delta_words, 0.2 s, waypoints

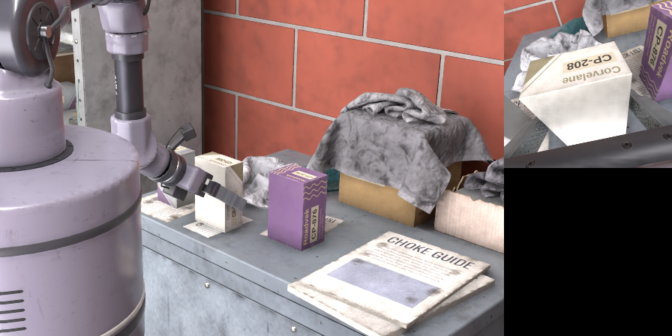R -58 603 1523, 58 57 58, 71 0 -70, 110. Camera 666, 1 34 94, 100 -2 0

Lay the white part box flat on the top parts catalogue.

R right 0 close 24
